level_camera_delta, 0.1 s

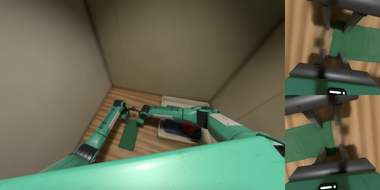R -36 864 392, -30 95 6, 26 2 97, 44. L -121 865 413, 23 97 -8, -25 -2 -97, 45. Base. Head -9 52. Camera 880, 0 79 62, 100 0 0

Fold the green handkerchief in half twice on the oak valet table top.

R504502499500500498500 L500502500500500500499 B500500500 E501501
